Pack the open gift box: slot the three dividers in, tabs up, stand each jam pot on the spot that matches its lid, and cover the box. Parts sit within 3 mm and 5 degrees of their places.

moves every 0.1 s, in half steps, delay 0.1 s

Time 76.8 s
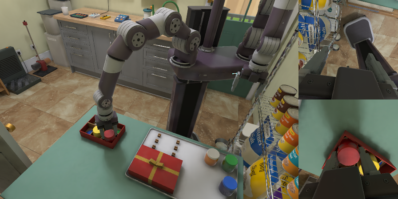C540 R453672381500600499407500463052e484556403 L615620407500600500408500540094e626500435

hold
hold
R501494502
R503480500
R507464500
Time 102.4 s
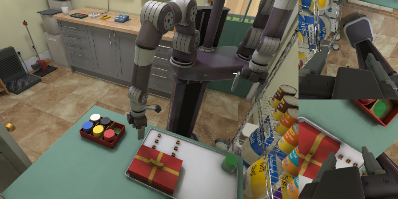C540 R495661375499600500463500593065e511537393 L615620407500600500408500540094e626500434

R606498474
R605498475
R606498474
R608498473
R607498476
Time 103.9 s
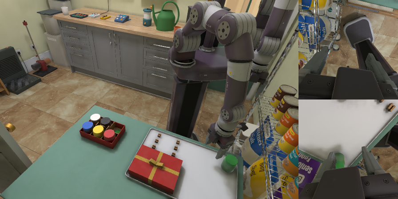C540 R579661353499600501464499593065e570543383 L615620407500600500408500540094e626500434

R578514480
R553518487
R528518494
R512512499
hold
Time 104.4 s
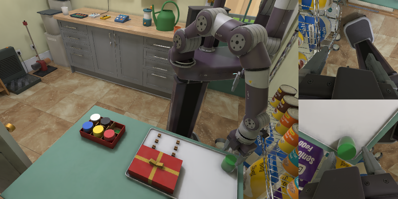C540 R594665349499600501464499593065e577550382 L616620407500600500408500540094e626500434

hold
hold
R504506499
R506514498499500498500
R506522498
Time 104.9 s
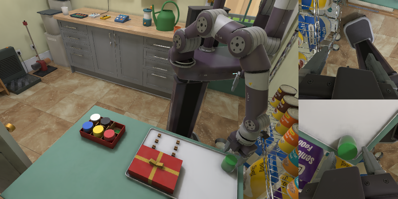C540 R595667348500600500464500593065e578551382 L616620407500600500408500540094e626500434

R503524500
R501520502
R500514503
R498506501
hold
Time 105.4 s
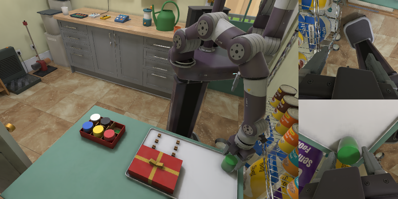C540 R596672348500600500464500593065e578556381 L616620407500600500408500540094e626500434

hold
hold
R500498503500500500460
R500498503500500500460
R501498502500500500460
R501498502500500500490
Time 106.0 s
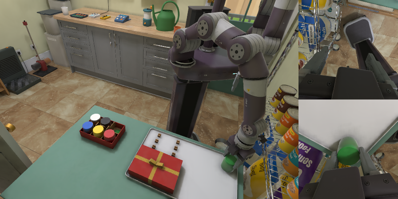C540 R596672348500600500464500593052e578556381 L616620407500600500408500540094e626500434

R501492502500500500490
R498480501500500500490
R498460501
R500438503
R494422505
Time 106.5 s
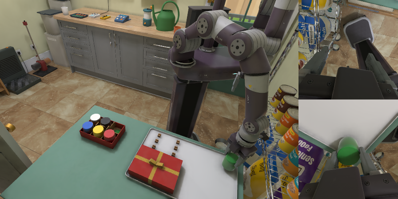C540 R596664348500600500464500593052e577549382 L616620407500600500408500540094e626500434

R477414510
R451428518
R421458528500500500500
R401486536
R394496539
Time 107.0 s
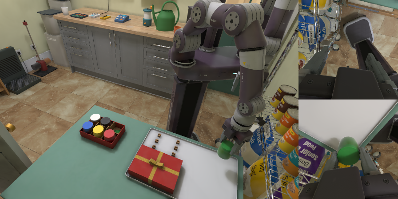C540 R580650354501600499464501593052e567533387 L616620407500600500408500540094e626500434

R395498540
R395498540
R396496539
R396496539
R396498539501500502500
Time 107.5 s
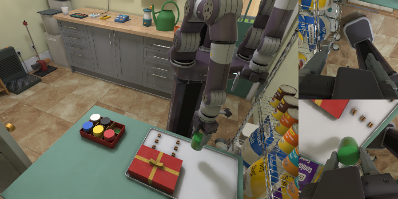C540 R552650364501600499464501593052e549528389 L615620407500600500408500540094e626500434

R396498539
R396498539
R396498539
R396498542
R395498540
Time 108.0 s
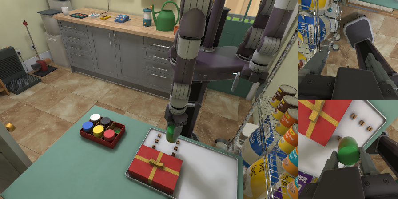C540 R524651374501600500463501593052e529527393 L615620407500600500408500540094e626500434

R396498539
R396496539
R396496539501498502500
R398498538
R395498538
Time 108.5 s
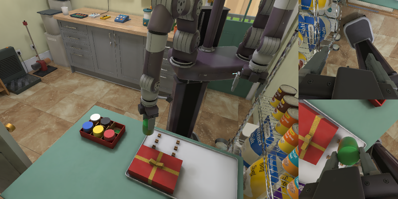C540 R496651384501600500463501593052e510528402 L615620407500600500408500540094e626500434

R395498538
R396498539
R396498539
R404500536
R418504531
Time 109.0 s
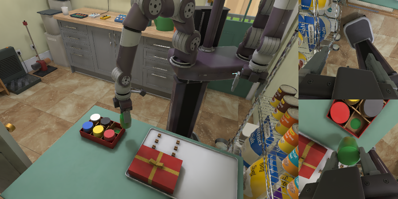C540 R468651393501600500463501593052e494532411 L615620407500600500408500540094e626500434

R441508522
R467512513
R485508507
hold
hold
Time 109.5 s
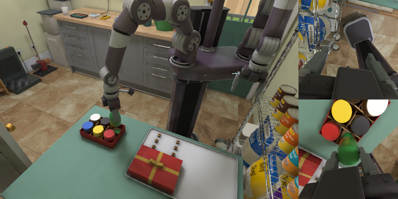C540 R459654397500600500463500593052e489536413 L615620407500600500408500540094e626500434

hold
R501508502
R503520500
R503530500
R503536500
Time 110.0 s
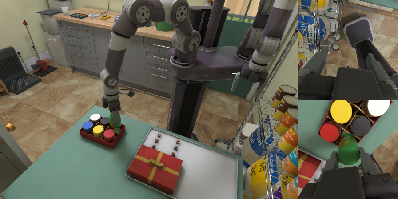C540 R460658397500600500463500593052e488539412 L615620407500600500408500540094e626500434

R501538502
R501538502497500500500
R503534500
R504530502
R503522500
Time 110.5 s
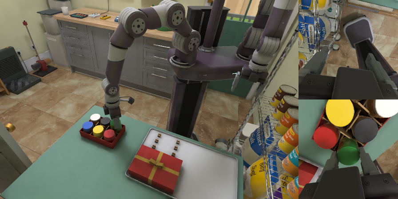C540 R459669396501600499463501593052e484548411 L615620407500600500408500540094e626500434

R501516502
R501510502
R501504502
R504500502500502500500
hold
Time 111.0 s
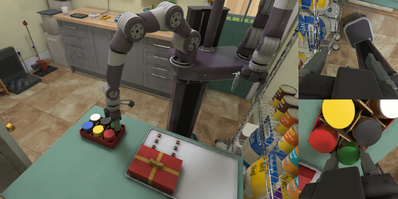C540 R459672396500600499463501593052e484551410 L615620407500600500408500540094e626500434

hold
hold
R501500502500500500512
hold
hold
hold
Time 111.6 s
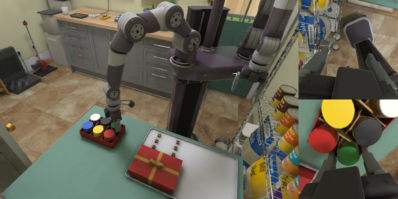C540 R459672396500600499463501593064e484551410 L615620407500600500408500540094e626500434

R501490502
R503474500
R511458491500506500500
R528448474500516500500
R546454455500524500500
R564472438502528499500
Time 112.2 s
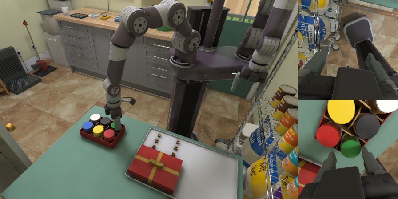C540 R463663393500600499471501596064e490542407 L615620408500600500408500540094e626500434

R574488428502532499500
R574496426500532500500
R574498426499532498500
R576498424499532498500
R577498426497530500500
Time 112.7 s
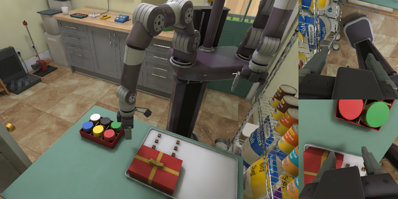C540 R482661373500600500500500600064e503541393 L615620407500600500408500540094e626500434

R577500426497530500500
R575500427499532498500
R574500426499532498500
R570504431499530498500
R562510440500526500500
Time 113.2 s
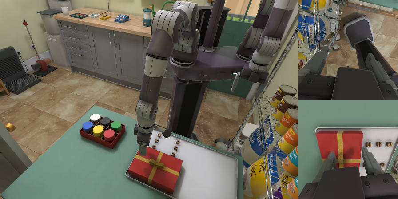C540 R502661353500600500529500596064e517544382 L615620407500600500408500540094e626500434

R546514455497520500500
R529518475497512500500
R514514489
R506506498
hold
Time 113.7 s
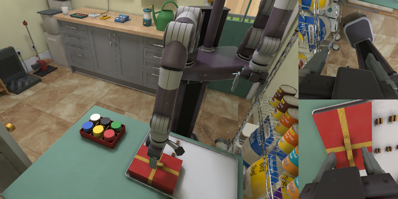C540 R511666344500600500541500591064e522548378 L615620407500600500408500540094e626500434

R501498502
hold
R501504502500500500472
R502514503
R504526505
R504534505
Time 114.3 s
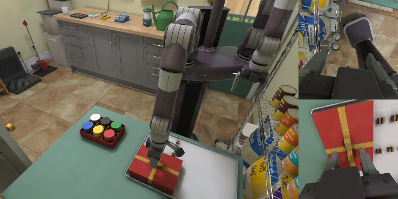C540 R511668344500600500541500591036e522551377 L615620407500600500408500540094e626500434

R501532502
R501524502
R502514503
hold
hold
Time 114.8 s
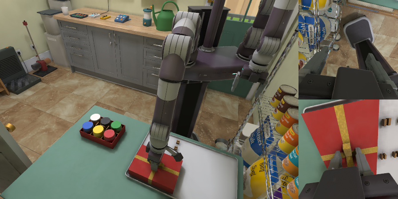C540 R511675344500600500541500591036e521556375 L615620407500600500408500540094e626500434

hold
hold
R501498502500500500464
hold
hold
hold
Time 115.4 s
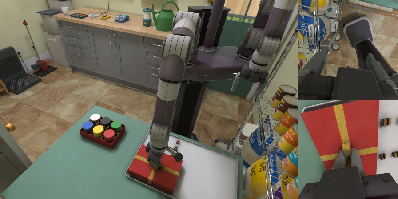C540 R511675344500600500541500591016e521556375 L615620407500600500408500540094e626500434

R500496503
R500484503
R501466502
R503444500
R499428506
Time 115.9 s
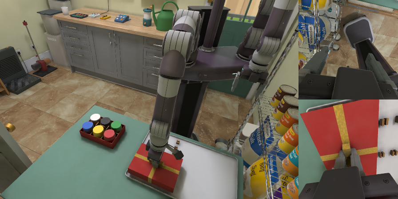C540 R511669344500600500541500591016e522551377 L615620407500600500408500540094e626500434

R486420521
R469424542
R450450563
R437480579
R432494585
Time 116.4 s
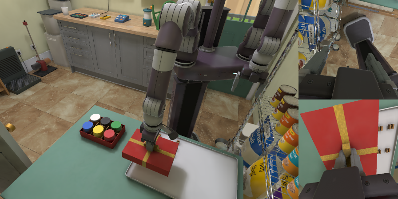C540 R501654357500600499541501591016e516536387 L615620407500600500408500540094e626500434

R430498586
R430498589501502502500
R431498591
R433498590
R430496586
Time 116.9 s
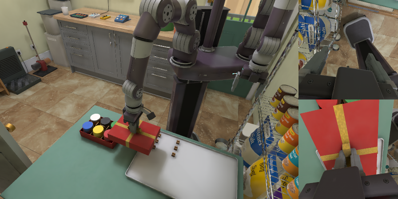C540 R482654380500600499541501591016e502533401 L615620407500600500408500540094e626500434

R429498588
R430500586
R440502579
R450506566
R464510545
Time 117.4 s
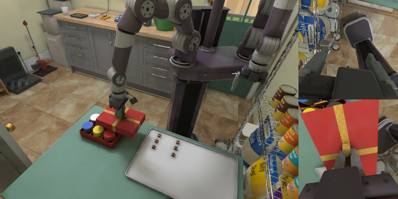C540 R464655401500600499541500591016e490534415 L615620408500600500408500540094e626500434

R481514525
R494510512500500500500
hold
hold
hold
